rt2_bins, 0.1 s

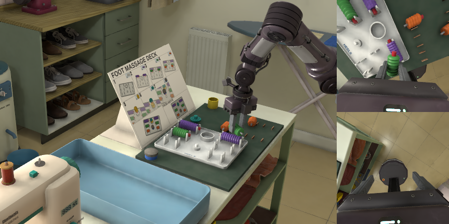R 374 -21 136, 0 0 -100, 0 -100 0, 110. L 225 472 97, 3 3 -100, 40 -92 -2, 30. Base. Camera -1269 884 897, 89 -10 -44, -9 -100 5

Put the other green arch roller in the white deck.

0 128 128 128 128 128 128 0 123 136 126 128 126 157 204 128 128 128
